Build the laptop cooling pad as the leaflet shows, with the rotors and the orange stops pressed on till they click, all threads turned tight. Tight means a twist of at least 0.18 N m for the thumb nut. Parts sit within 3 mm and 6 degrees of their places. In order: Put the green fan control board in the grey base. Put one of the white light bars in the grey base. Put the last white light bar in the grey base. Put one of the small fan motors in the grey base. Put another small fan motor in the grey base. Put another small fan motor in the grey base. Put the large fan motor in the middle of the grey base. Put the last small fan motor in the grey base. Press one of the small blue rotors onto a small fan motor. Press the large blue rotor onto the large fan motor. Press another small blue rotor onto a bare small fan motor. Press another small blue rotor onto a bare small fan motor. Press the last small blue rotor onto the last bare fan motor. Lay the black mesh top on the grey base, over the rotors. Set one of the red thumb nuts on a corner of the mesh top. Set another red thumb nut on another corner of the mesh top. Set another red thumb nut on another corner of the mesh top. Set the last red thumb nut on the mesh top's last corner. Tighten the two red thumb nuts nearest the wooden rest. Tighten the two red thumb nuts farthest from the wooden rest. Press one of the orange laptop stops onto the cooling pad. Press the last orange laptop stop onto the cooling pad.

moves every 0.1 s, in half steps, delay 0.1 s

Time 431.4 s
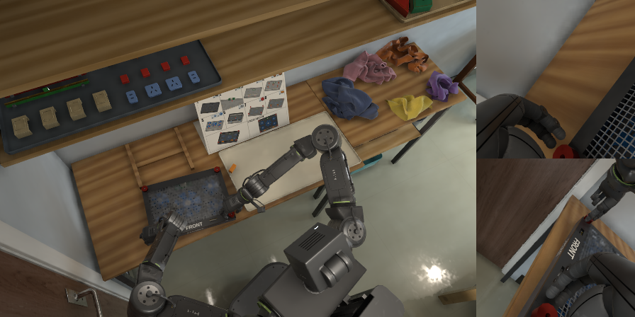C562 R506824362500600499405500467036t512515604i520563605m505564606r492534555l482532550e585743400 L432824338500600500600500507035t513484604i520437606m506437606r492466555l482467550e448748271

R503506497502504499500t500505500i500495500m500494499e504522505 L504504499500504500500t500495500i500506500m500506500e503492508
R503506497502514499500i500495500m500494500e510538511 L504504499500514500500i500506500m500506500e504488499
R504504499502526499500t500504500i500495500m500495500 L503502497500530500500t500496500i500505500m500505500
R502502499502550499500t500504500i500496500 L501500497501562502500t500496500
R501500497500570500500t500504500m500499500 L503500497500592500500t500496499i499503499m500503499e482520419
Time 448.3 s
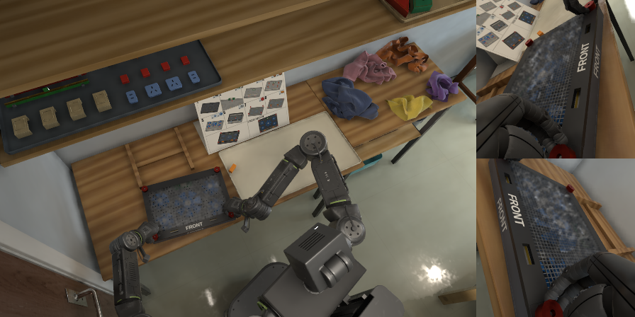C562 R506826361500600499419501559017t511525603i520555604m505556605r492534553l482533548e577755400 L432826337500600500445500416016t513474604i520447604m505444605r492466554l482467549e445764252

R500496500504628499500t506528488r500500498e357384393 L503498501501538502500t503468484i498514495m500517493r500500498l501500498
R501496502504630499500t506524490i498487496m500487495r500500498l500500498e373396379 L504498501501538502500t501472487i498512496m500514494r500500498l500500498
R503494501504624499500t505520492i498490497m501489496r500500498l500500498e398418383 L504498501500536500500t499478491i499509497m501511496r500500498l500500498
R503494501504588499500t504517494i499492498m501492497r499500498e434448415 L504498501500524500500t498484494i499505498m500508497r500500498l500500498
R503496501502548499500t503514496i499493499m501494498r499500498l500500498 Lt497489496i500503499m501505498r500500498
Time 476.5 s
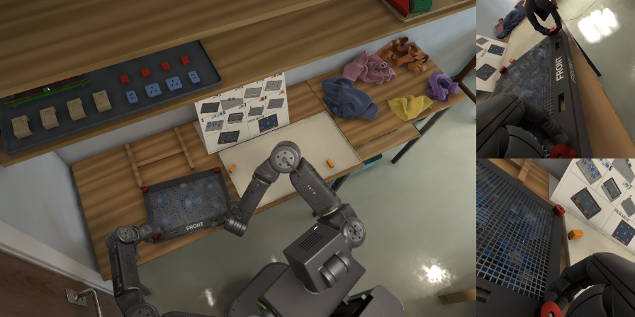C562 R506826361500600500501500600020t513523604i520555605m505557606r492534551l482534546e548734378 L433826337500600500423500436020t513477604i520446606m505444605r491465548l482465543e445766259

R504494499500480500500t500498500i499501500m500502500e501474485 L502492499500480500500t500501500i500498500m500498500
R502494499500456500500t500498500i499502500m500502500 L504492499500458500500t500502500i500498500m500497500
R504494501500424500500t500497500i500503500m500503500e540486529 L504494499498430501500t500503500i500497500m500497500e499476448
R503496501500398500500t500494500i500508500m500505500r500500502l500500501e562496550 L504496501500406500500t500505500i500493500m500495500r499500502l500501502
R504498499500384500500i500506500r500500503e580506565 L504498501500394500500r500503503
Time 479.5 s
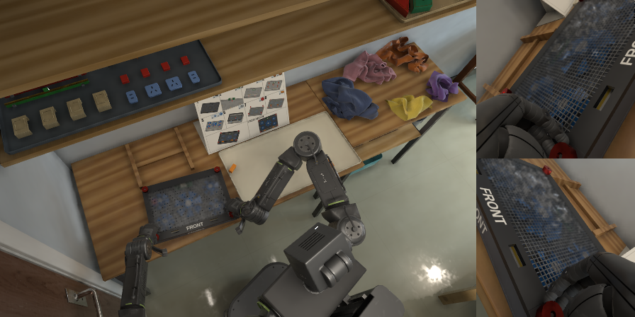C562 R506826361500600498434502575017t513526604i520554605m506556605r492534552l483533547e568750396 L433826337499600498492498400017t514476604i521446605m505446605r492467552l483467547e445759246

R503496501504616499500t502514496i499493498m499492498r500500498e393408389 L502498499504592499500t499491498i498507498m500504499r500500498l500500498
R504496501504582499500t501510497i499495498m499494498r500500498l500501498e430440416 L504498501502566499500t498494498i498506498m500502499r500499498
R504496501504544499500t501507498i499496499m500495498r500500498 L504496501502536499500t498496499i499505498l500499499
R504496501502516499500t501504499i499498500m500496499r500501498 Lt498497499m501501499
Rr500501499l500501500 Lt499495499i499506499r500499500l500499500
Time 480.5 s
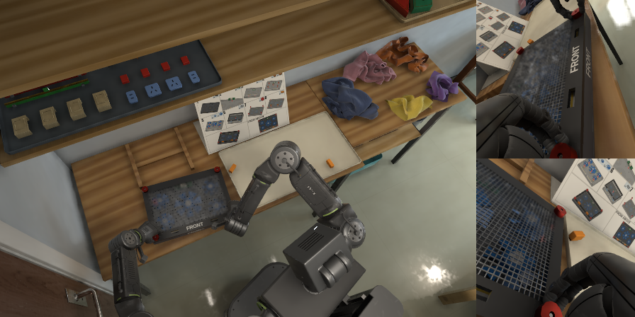C562 R506826361500600500500500600018t513524604i520554605m505556605r491535548l482535543e547733377 L433826337500600500439500421019t513477604i520446605m506445605r492465548l482465544e445765254

Rt500507498i499496499m500495498 Li498509497
Rt500505499i499497499m500496498 Lt500488497i499509498
Rt500504499i500498499m500497499r500500501l501500501 Lt500489497i499508498m499505499
Rt500503499m500498499r500499502l501499502 Lm499504499
Ri500499499r500499503l501499503 L504496499t500491498i498507498m500503499
Rt499502499r500499503l500499503 Lt500493498i499506498m500502499
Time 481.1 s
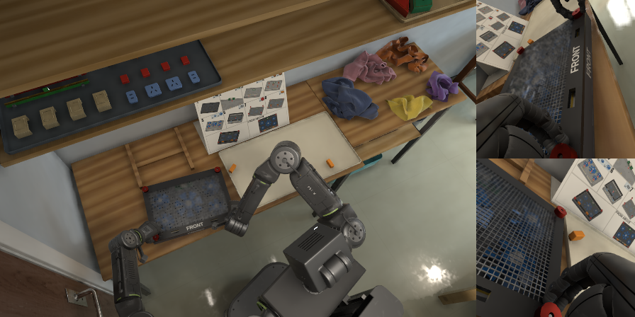C562 R506826361500600500500500600020t513523604i520554605m505556606r492535549l482534544e547733377 L433826337500600500439500421019t513477604i520446606m505445605r491464547l482465543e445765254

Rt500501500i500499500m500499500r500500501l500500501 Lt500497499i500503499m500501499
R503498501500498500500t500501500i500500501m500500501r500500498l500500499e497490492 L503494501498498501500t500499500i501500500m500501500
R503496501500490500500t500499500i500501500m500501500r500500498e501484491 L503494501498490501500t500501500i500499500m500499500
R502494499500480500500t500499500i500502500m500502500e508480497 L502492499500480500500t500501500i500498500m500498500
R504494499500460500500t500498500i500503500m500503500r500501499l500501499 L504492499500456500500t500502500i500498500m500498500
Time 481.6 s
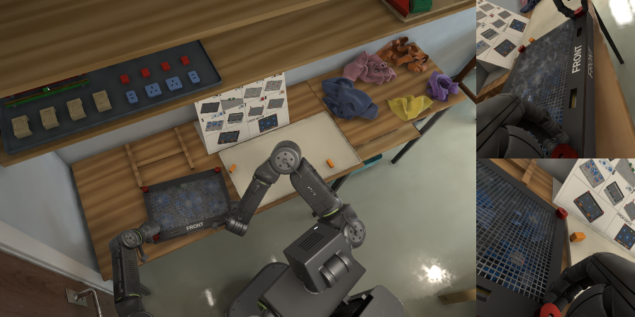C562 R506826362500600500496500600022t513521605i520555605m505556606r492535549l482534545e547732376 L433826337500600499442499419022t513479604i521445606m505444605r491464547l482465543e445765254

R504494501500434500500t500497500i500503500m500503500 L504494499500424500500t500502500i500497500m500497500
R504496501500416500500t500495500i500507500m500506499r500500502l500500501e548496540 L504496499500400500500t500506500i499492500m500494500r500500501l500500501e504456456
R504498499500410500500r500498503l500499504e563514559 L504496501503392501500t500505500i499493500m500495500r500502505l500502504
R504500499498410501500m500503500r500499502l500499503e571524564 L507496502502392499500t500503500i499496500r500501504l500501503e505456483
R502500499499410503500r500500502l500500502e585542574 L507498502502392499500e501490491
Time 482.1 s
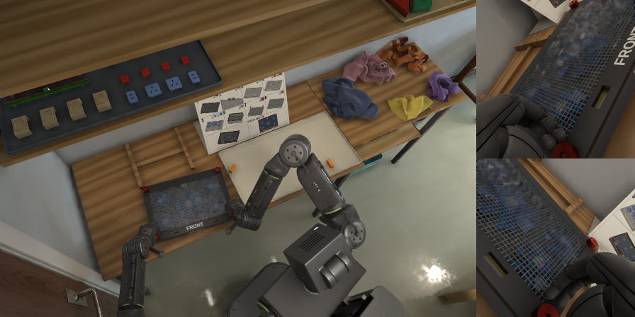C562 R506825361501600500448500585034t513516605i520562605m505563605r492534551l482534547e555730382 L433825337499600498498498400034t513484604i520437606m505437605r491465550l481466546e445758246

R502500499499410503500r500500502l500500501e600556580 L503498501502390499500r500500502l501501503
R502498499499406503500l500500501e609572576 L501496502503384501500
R503498501501404502500r500500502l500500501e612572567 L499494503501380504500
R503498503501400502500l500500501e599558548 L501496502501378504500r500500502l500500501
R503500503499400503500r500500502e578534530 L501496502501376504500l500500501e501496589
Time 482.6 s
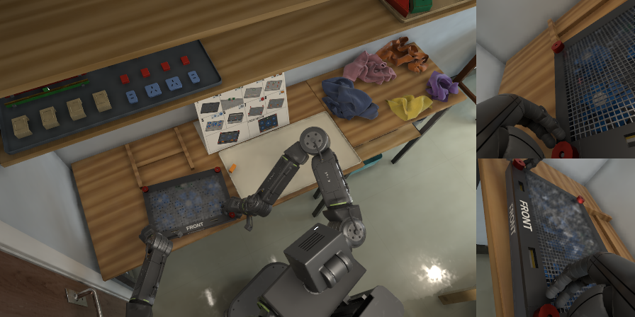C562 R506825361501600500406501533035t513516605i520563605m505563606r492534554l481534548e574741396 L433825337502600499572498431035t512484604i520437606m505437605r491466553l482467549e445757248

R503500501498400501500l501500501e554514515 L503498501501376502500e509470609
R502498499499404503500l501499501e529498505 L502498499498382501500r500500501e519448621
R498496501497432503500 L501498497496416501500e520452595
hold
R498496501499490503500 L501496497
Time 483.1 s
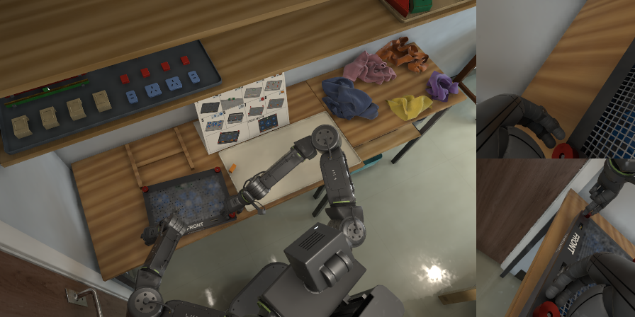C562 R507825362501600500405501469035t513516605i520563605m505563606r492534555l482533550e585744400 L433825338501600501600499502035t513484604i520437606m505437605r491466555l482467550e447751267

hold
hold
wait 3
L501500497
L499502498
hold
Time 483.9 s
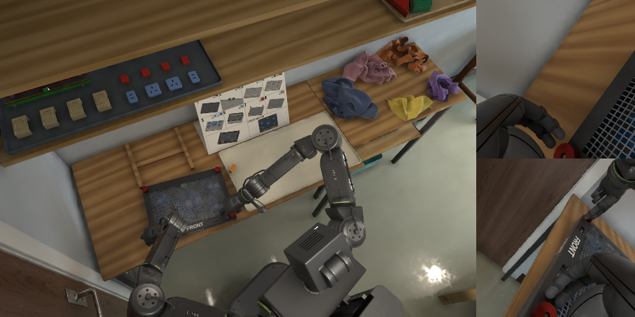C562 R506825362500600500405500467035t513516605i520563605m505563606r492534555l482533550e585743400 L433825337501600499600499505035t513484604i520437606m505437605r491466555l482467550e448749270

hold
L502498499
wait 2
R502502495t500505500i500495500m500494500e501514504 L502502499501500502500t500495500i500506500m500505500
R502506493500504500500e507528508 L503504501501504504500e502490506
R502506495500514500500t500505500i500494500m500494500e513542512 L502504499501514504500t500495500i500507499m500505500
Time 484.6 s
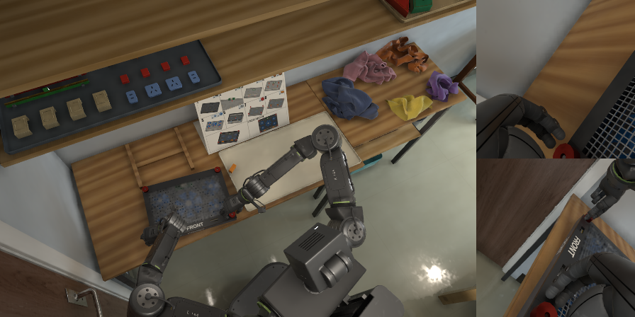C562 R506825362500600500405500467033t513517605i520562605m505562606r492534555l482533550e585743400 L433825337501600500600499505033t513483604i520438606m505438605r491466555l482467550e448750270

R501504497500526500500t500504500i500495500m500496500 L502500499501528502500t500496500m500505500
R502500499500546500500t500504499i499498499m500497499 L501498497500554500500t500501500i500501500m500501500
R499498498501558502500t501516496i499493498m500492497r500500499l500500499 L501500497500574500500t501489497i499506499m500505498l501500499
R499496498501548502500t502524491i498489496m499488494r500500497l500500498 L501500497502564499500t502475491i498514496m499512495r500500498l501500498
R500496500501528502500t503527489i498487496m499486494l501500498 L501498497t504465483i498520492m499517492
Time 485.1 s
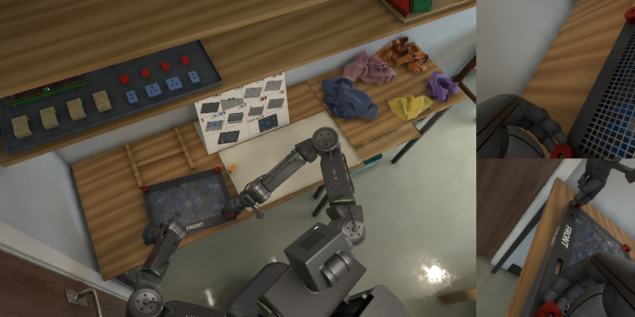C562 R507826361501600500401501490019t513523604i520555605m505556605r492534555l482533550e588753402 L433826337500600500598500479021t513478604i520444605m505444605r491466555l482467550e447748265

R500498500t504526489i499490496m499487494l501500498 Lt504467484r500500498l501500498
Rt503524491i499490497r500500498l501500498 Lt503470486i497518493m500515493r500500498l501500498
Rt502521493i499491498m500488496r500500498l500500498 Lt502475489i496514495m501513495r500500498
Rt502517495i499493499m501491497r500500498l500500498 Lt501480493i497511497m501510497r500500498l500500498
Rt502521492i498491497m500489495r500500498 L502498499500500500500t501477491i497513496m501512495r500500498l500500498
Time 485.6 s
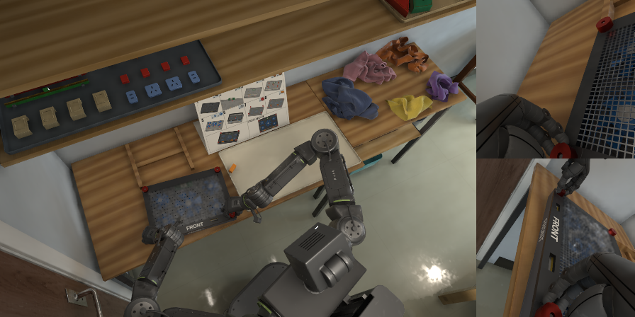C562 R506826361500600500400500502017t513524604i520553605m504554605r492534551l483533546e587755402 L433826337500600500593500463016t514475604i521446605m504445604r491466552l483467547e446749260

R501498497500502500500t504533483i497485493m499482491r500500498l500501499 L502498499500502500500t502471487i497517494m500515493r500500498
R501498497500506500500t505536481i497484492m499481490l500501499 L502498499500506500500t502472487r500500498l500499498
R501498497500514500500t505538479i498481492m500479490r500501498l500501499 L502498499500516500500t502473488i497516494m500514494r500499498e496516482
R500498500501526502500l500501499 L502498499500530500500i497515494e495524472
R501498497500544500500l500501499 L502498499500554500500t502474489m500513494r500499499l500499499
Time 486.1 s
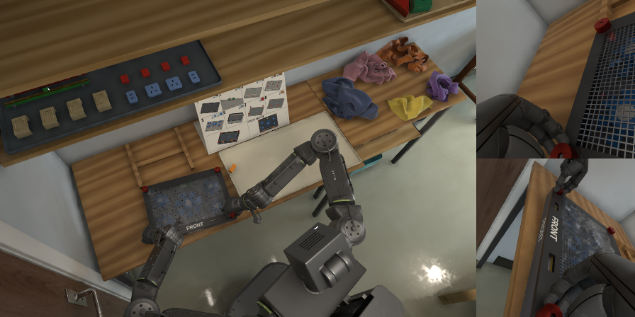C562 R506826361500600500400500505015t514525604i520552604m504554605r492534549l482534544e587756402 L433826337500600500592500460016t513475604i521447605m505445605r492466549l482467544e446749259

R501498496500558500500t504536481i495485494m497480490r499501499 L502498499500574500500i497514495r500499499
R501498496500566500500t504532485i494489496m496483492l500501499e453516493 L502498499500588500500e499520441
R501498497500562500500t506527489i495492497m496485493 L502498499502584499500r500499499l500499500
R502498499501542502500t507522493i497494498m497487495r500501499 L500498500503558501500
R502498499500522500500t507519494i498494498m500488495
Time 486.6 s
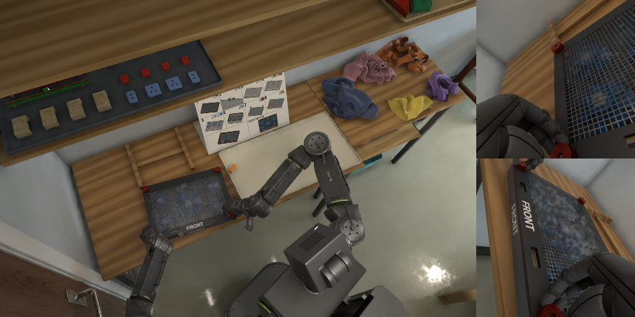C562 R506826361500600500410500543016t510525604i520551605m505555606r491535547l482535543e581759401 L433826337500600500561500421016t514475604i520447605m504446605r492464547l482465543e445753249

Rt507518494i498495498m499489495 L502498499
Rm499488495 Lt498477491i498513496m500511496
Rt506520493i498493497m499487494 Lt498474489i498515495m500512495
Rt507528488i498488495m499483492
Rt507534484i498485494m499480490 Lt498475489
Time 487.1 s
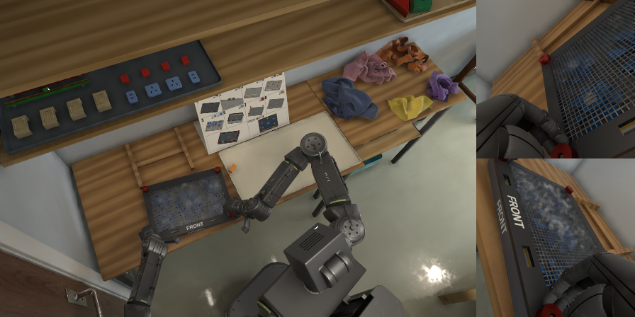C562 R506826361500600500414500551017t512524604i520552605m505555606r491536547l482535543e578760401 L433826338500600501550501414017t515475604i520446605m505446605r492464547l482465543e445754247

R502498499500504500500t508536481i498483493m499479489 L504498499500504500500t497476490i497514495m500511495
R502498499500514500500e483486495 L504498499500516500500
R502498499500526500500t507534482i497485494m498480490e466474488 L504498499500526500500t497477491i497513495
R502498499502534499500t506532484i496487495m498481491e456468484 L504498499500536500500e499508496
R502498499502536499500t506530486i496488495m497483492e456472484 L504498499500536500500
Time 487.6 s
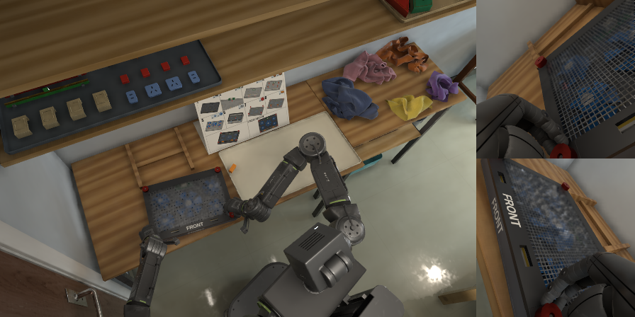C562 R506826361500600499417500556015t513525604i522551604m507555605r491536547l482535543e576758400 L433826338500600501544501410017t514475604i519447605m504445605r492464547l482465543e445753246

Rt507527489i497490496m496484493 Lt498475490i499514495m501512495
R502498499500514500500t508524491i497492497m496485494 L502498499500512500500t498474489m500513495
Rt508523491
Rt508522492m499486494 L502498499
Rt508523491m499485493 Lt497475490
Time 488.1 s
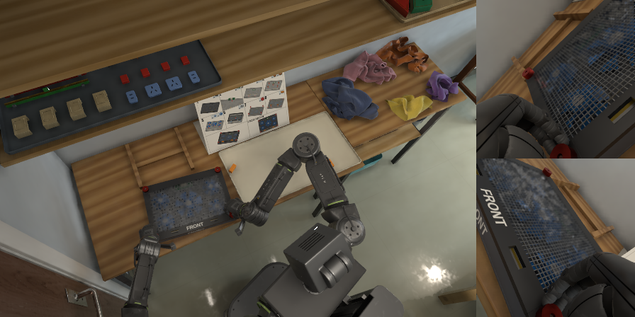C562 R506826361500600500428500569016t512524604i520551605m506555606r491536547l482535543e571755398 L433826338500600501530500404016t514475604i520447605m504446605r492464547l482465543e445754245

Rt508527489i498489496m499483492 Lt497476490i498513495m501512494
R502498499500508500500t508529488i498488496e487490492 L501498497500508500500
R503498501500520500500t508530486m498482491e474478486 L501498497500520500500t496477491m501512495
R502498499500532500500t508529487e461462480 L501498497500532500500
R502498499500538500500e451452468 L502498499500538500500
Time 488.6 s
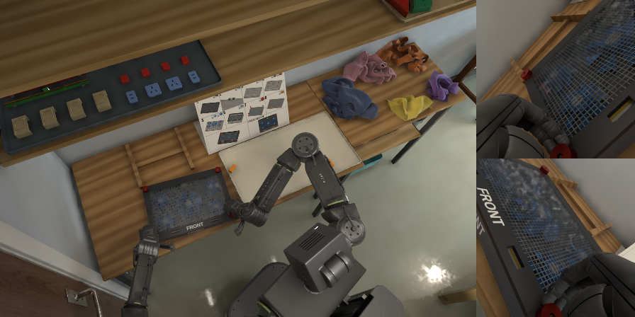C562 R506826361500600500430500572016t513525604i520551605m507555606r491536547l482535543e569753397 L433826338500600500526500403016t514475604i521447605m506445605r492464547l482465543e445754245

R502498499500532500500t508528488m498483492e458456470 L502498499500532500500
Li497512495m499511495
hold
L504498499
Lt496474489i498514495m499512495
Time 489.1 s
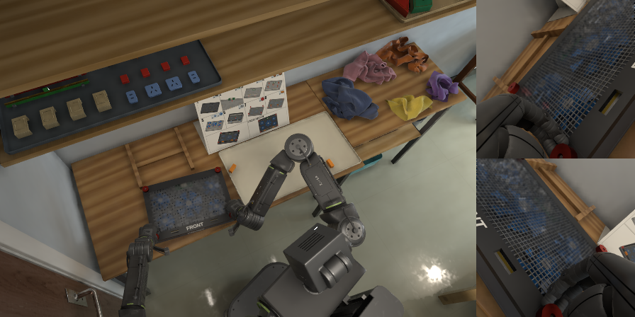C562 R506826361500600500445500583016t513524604i520551605m505555606r491536547l482535543e562746393 L433826338501600500508500400016t515475604i520447605m505446605r492464547l482465543e445756245

Rt508527489i498490496m500484493 Lt496472487i498515494m500513494
L504498499500504500500i498516494m500514494
L504498499500514500500
L504498499500526500500
L502498499500536500500
L502498499500536500500
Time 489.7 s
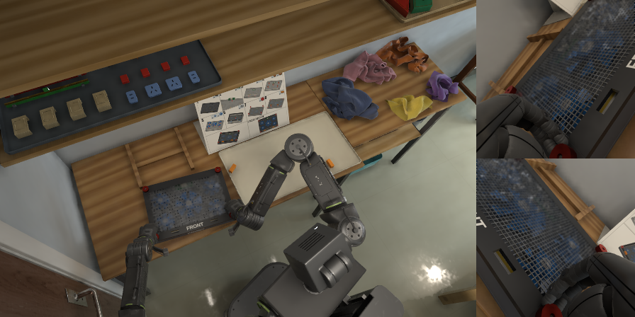C562 R506826361500600500445500583016t513524604i520551605m506555606r491536547l482535543e562746393 L433826338501600500501500400016t515475604i519447605m506446605r492464547l482465543e445757245

L502498499500526500500t495473488i498515494m499513494
hold
hold
Lt493473487i499516494m500514494
hold
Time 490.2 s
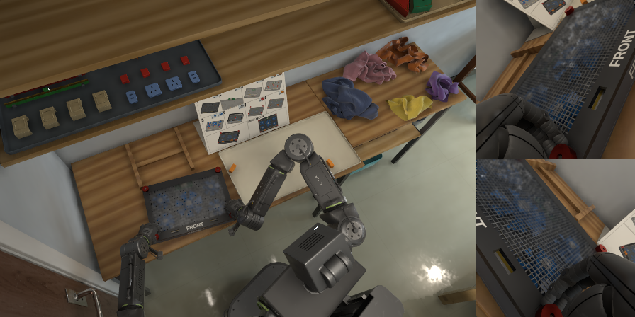C562 R506826361500600500445500583016t513524604i520551605m506555606r491536547l482535543e562746393 L433826338501600500485500401016t515474604i520447605m505446605r492464547l482465543e445760246

hold
L504498499501504502500
L504498499501508502500t492474488
L504498499500512500500
L502498499500512500500t491475488i497514495m500513494
L502498499500510500500
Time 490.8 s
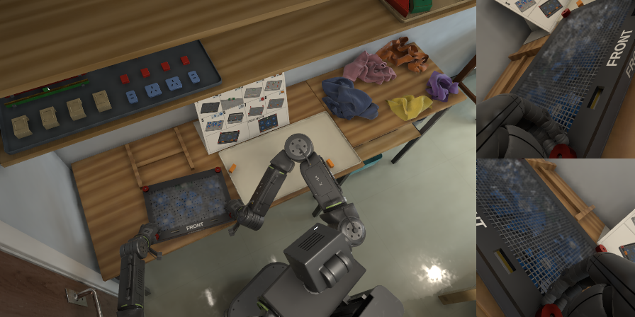C562 R506826361500600500445500583016t513524604i520551605m506555606r491536547l482535543e562746393 L433826337500600501481501402015t515474604i520447605m505446605r492464547l482465543e445760246

hold
L502498499500504500500
hold
Lt491474488i499516494m500514494
hold
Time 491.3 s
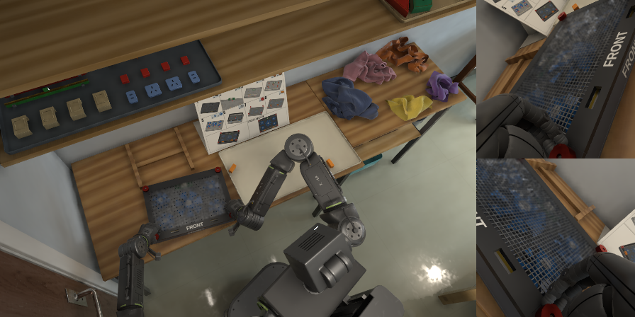C562 R506826361500600500445500583016t513524604i520551605m506555606r491536547l482535543e562746393 L433826338501600501478501402016t515474604i519446605m505445605r492464547l482465543e445761246

hold
R504498501500504500500e497494497 L503502497500500500500t495483494i498509497m500509496
R504498501500506500500e490486491 L503506497498496501500t498496499i499502499m500502499
R504498501500514500500e481478483 L503506497498488501500t500501500i499499500m500499500
R503498501500522500500e475472477 L502504499500480500500
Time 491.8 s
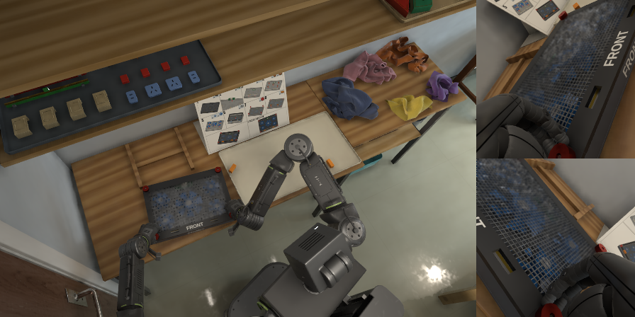C562 R506826361500600500446500584016t513524604i520551605m506555606r491536547l482535543e561745392 L433826337500600501480501402017t515475604i521446605m505444605r492464547l482465543e445761246

R503498501500532500500t508526489m498483492e469474473 L502504499500472500500t499500500m500501500
R503498501500536500500e465474468 L502502499500470500500t498496500i499502500r500502508l501502507
R503498501502528499500 L502502499500478500500t499488497i499505499m500506498r500502506l501502505
R505498502502518499500 Lt501480493i498509497m500510496r500501502l500501502
Rt510527488m499481491 Li498510497r500500498l500500498
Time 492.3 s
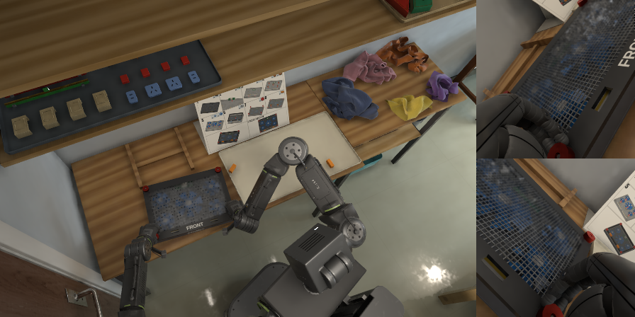C562 R506826361500600500463500593016t511524604i520550604m505556606r491536547l482535543e555740387 L433826337501600501497501400017t514475604i520446605m505443605r492466553l482467548e445758245

Lt501484495i498508498m500509497
Lt501485495r500500498l501499498
Rt511528488 Lt501486496i499507498m499508498r500500498
R505500502500504500500e496496495 Lt501490497i499505498m499506498r500500498l500499498
R505500502500508500500e492490490 Lt501492498i499504499m500505499r500499498
R505498502500512500500e492486488 Lt501494498i499503499m500504499
R505498502500514500500e488484485
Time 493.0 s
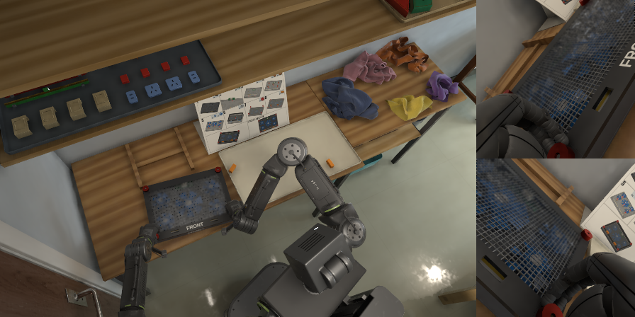C562 R506826361500600500466500594016t512524604i521550604m506556606r491536547l482535543e554739386 L433826337501600501498501400017t514475604i520446605m505444605r492466549l482466544e445758245

R505500502500512500500 Li499503499m500503499
Lt501490497i499504499m500505498r499499500
Rt513527488i497491497 Lt502485496i499507499m500507498
L502502499t502482494i499508498m500509497r500499499
Li499509498m499510497l500499499
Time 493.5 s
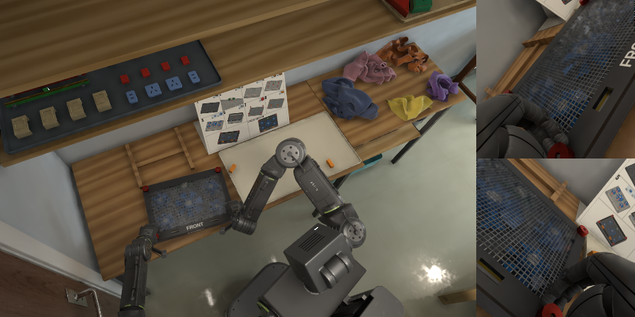C562 R506826361500600500471500596016t511524604i521550605m506556606r491536547l482535543e553737384 L433826338501600501498501400017t514475604i520446605m505443605r491464548l482466544e445758245

Lt502485495i498507497m499508497
Rt493515494i499492497m499486494 Lt501488496i498505498m499506498
Rt489485508i501505502m500506504r500498509l501497507 Lt502491498i499503499m500504499
Rt489484507m500510505 Lt503492498
Rt488482507m500511505 Lt503490497m500505498
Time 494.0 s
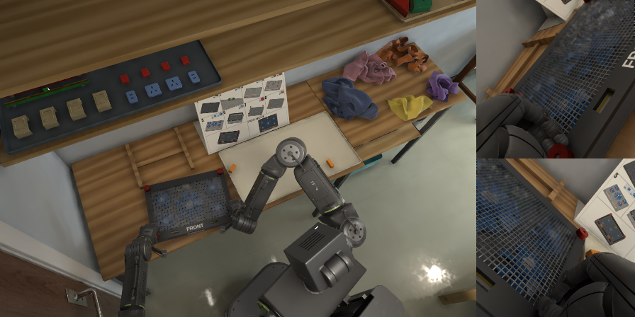C562 R506826362500600501472499596000t524543599i519548604m505544602r492535549l482534544e553737384 L433826338500600501497501400017t514475604i520447605m505444605r492464547l482465543e445758245

Rt488480506m500503501r500500502l500500502
Rt486478505m500499499
Rt484477504 Lt503489497i499505499m500506498
Rt482477503 Lt503487496m500507498
R504500501500500500500t480478502m500499500 L502498499500500500500
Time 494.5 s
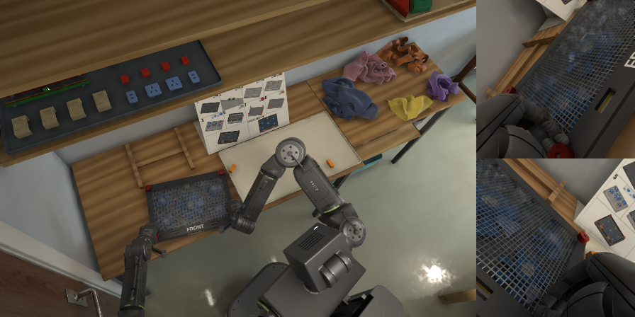C562 R505825362499600501472499596005t521534603i519551605m505552605r492534555l482533550e553737384 L433826338501600501497501400017t514475604i521446605m505443605r492464547l482465543e445758245

Rt479481500 L502498499i498506498
Rt478482500
Rt479485499
R509500497t478487499
Rt478485497i500503500m500503500 Lt502492498i499504499m499505499
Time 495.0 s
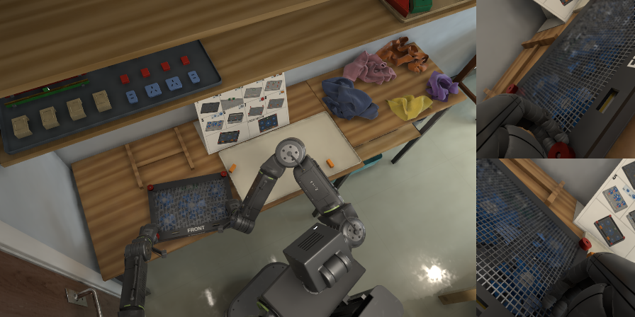C562 R505825362499600501473499596014t516524605i519551605m505551605r492534555l482533550e553737384 L434826338501600501497501400017t515474604i521446605m505443605r492464547l482465543e445758245

Lt500498500i500501500m500501500
Rt479487496m500503500 Lt500501500i500499500m500499500
Rt480490497 Lt499501500m500498500
Rt489492498 Lt499502500i499499500m500498500
Rt496496500 Lt499502500i499498500m500497500
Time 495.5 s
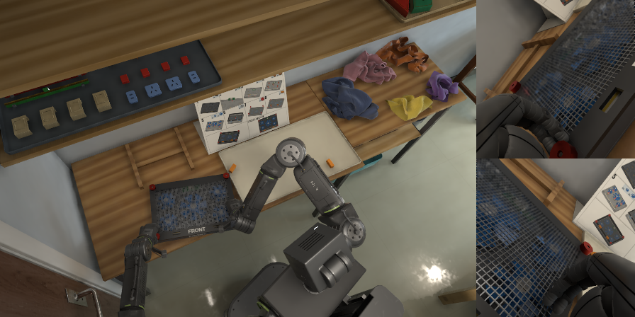C562 R506825362499600501473499596025t498517603i520554605m505554605r492534555l482533550e553737384 L433826338501600501497501400021t515476604i521444605m505442605r492464547l482465543e445758245

Rt505500501 Lt499507500i499493500m500494500r500500501l500500501
Rt509503502 Lt499507500i499493499r500500503l500502504
Rt512505502 Lt499506500i499493499r500501503l500501503
Rt515507503 Lt499503500i500498500r500502505l501502504
Rt517508502 L503498501i500501500m500501500r500502504l500500502
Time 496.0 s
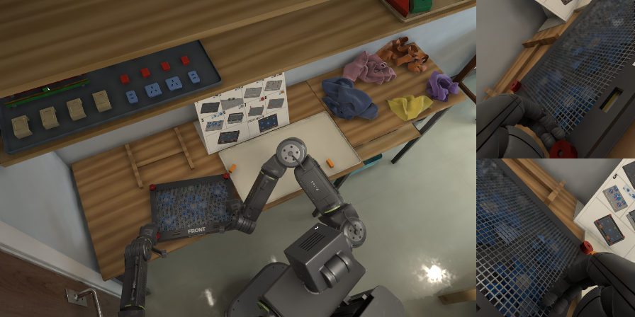C562 R506825362500600501472499596027t495514603i520554605m505555605r492534555l482533550e553737384 L433826338501600501497501400035t514483604i520436605m505435605r492464550l482466546e445758245

R497494499t519510502e498490494 L502492499r500500503
R499486498t514506500e498476488 L502484499i500501500r500500502l500500501
R502472499t503503500e502462482 L504472499r500500502l500500501
R504462499e509456482 L504462499l501501502
R504452501t497499500e514446478 L504452501
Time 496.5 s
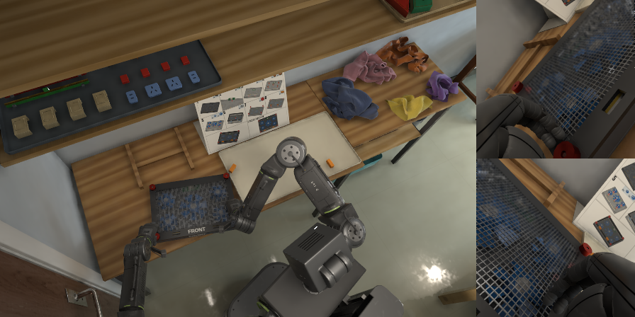C562 R505823362499600501472499596017t515525605i520554605m505555605r492534555l482533550e553733382 L433824337501600501498501400036t513485604i520436605m505436605r492466555l482466548e445757245

R502452499e515446476 L503450501
R502466499e510460482 L502464499
hold
L502494499
R503498501
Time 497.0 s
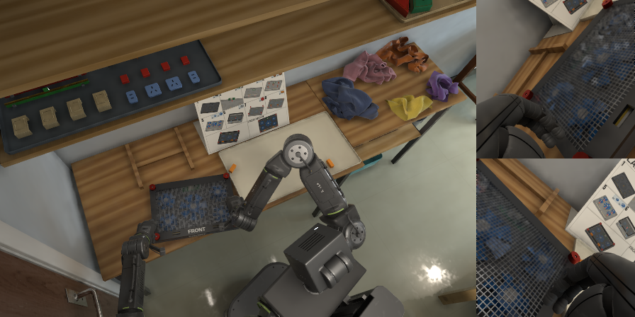C562 R506816361499600501472499596018t513524605i520554605m505555605r492534555l482533550e555724378 L433816337501600501497501400036t513485604i520436605m505436605r492466555l482467550e446755243

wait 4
R503498501
hold
hold
R503500501
hold
hold
R504500499500496500500t500499500i500501500m500501500 L503498501500506500500t500502500i500499500m500499500
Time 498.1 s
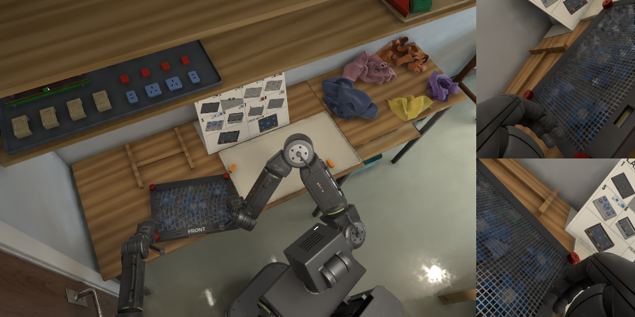C562 R506815362500600501472499596018t513524605i520554605m505555605r492534555l482533550e555724378 L433816337501600501497501400036t513485604i520436605m505436605r492466555l482467550e446755243

R504500494500490500500t500494500i500507500m500506500 L503500501501512502500t500503500i500498500m500497500
R506500492500484500500t500489500i500512500m500511500 L504500501501524502500
R507502489500478500500t500490500m500510500 L504500501501532502500
R508504487500472500500 L503502501498538501500
R511506483500468500500 L503504501498542501500
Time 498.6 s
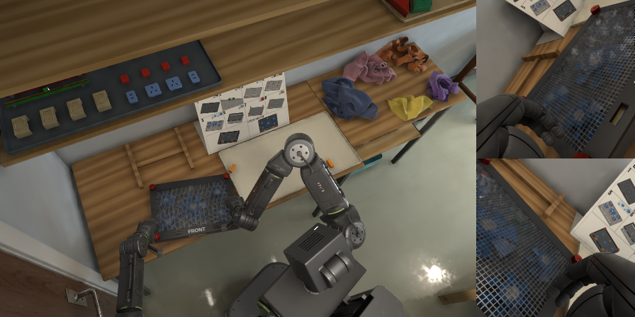C562 R506816361500600501465499594037t513515605i520564606m505564605r492534555l482533550e556723379 L433817338500600501486501401040t513487604i520435605m505434605r492466555l482467550e445756244

R510506482500466500500 L504504501500546500500
R510506482500464500500e511498507 L504504501500548500500
R510508482498462501500e513498508 L504504501500546500500
R510510482498462501500 L504506501501546502500
R510514482500464500500 L504510501501546502500
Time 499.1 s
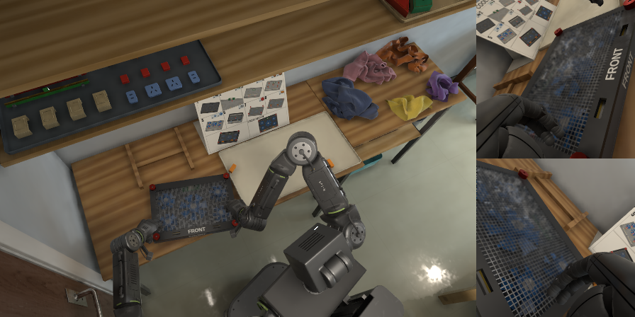C562 R507817357500600501442499582041t512513605i520566605m505566605r492534555l482533550e558723380 L433818338500600501455501411041t513487604i520434605m505433605r492466555l482467550e445761249

R510516482500464500500 L503512501500546500500e500510542
R510522482499468498500 L503516501498544501500
R510528486497472499500 L503520501498540501500
R507532491498480501500 L503528501498530501500
R504532494e494538519 L502534499500518500500
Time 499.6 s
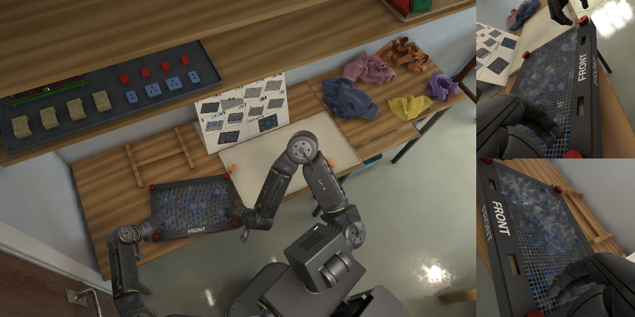C562 R509821353500600500424500565041t512512605i520566605m505566605r492534555l482533550e559725382 L434821338500600500428500431041t513487604i520434605m505433605r492466555l482467550e445764257

R503522497e495530515 L502526499
hold
hold
hold
R504500499500502500500t500504500i500497500m500497500 L504500499499500503500t500497500i500502500m500503500
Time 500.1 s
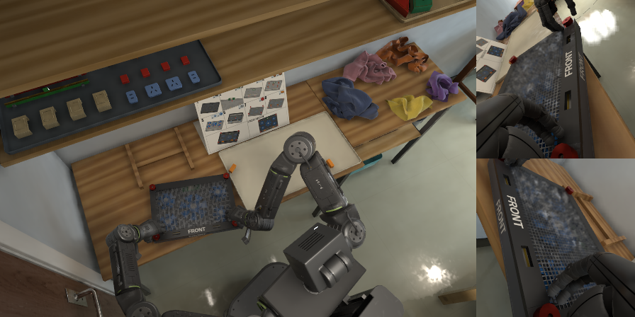C562 R509826353500600500421500561041t512512605i520566605m505566605r492534555l482533550e559730385 L434826338500600500423501436041t513487604i520434605m505433605r492466555l482467550e445766260

R504502501500506500500t500509500i500492500m500491500 L502500499t500491500i500508500m500508500
R502502499502516499500t500503500i500496500m500496500 L502504499t500497500i500504500m500504500
R502500499502526499500t501512498i500494499m500495499r500500499l500500499 L502506499t500489498i499505499m500505498r500500499l500500499
R502498499500536500500t500502500i500497500m500498500r500499500l500500501 Lt500499500i500501500m500502500r500501500l500500501
R502498499500540500500t500503500i500495500m500495500 Lt500498501i500503501m500504501l500500501
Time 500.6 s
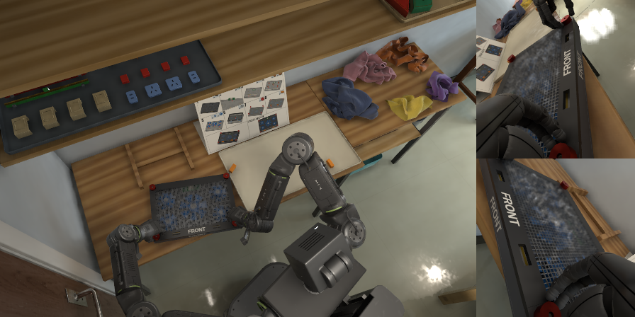C562 R510826353500600500426500567028t513520604i520560605m505560605r492534555l482533550e557731384 L434826338500600500423500437028t513481604i520440605m505439605r492466555l482467550e445766260

R502500499500530500500t500502500i500499500m500499500r500500501l500500501 Lt500504501m500503501r500500501
Rt502520494i499491498m500491497r500501499l500501498 L501504497i500504500m500504500
Rt504533485i498484494m499484493r500500497l501500498 Lt501486497i500507499m500506498r500499499l500500499
Rt503530487m499486494l501500498 Lt503470489i499514495m499512494r500500497l500500498
Rt503528488m499486494r500500498l501500498 Lt505460479i498520492m499518491
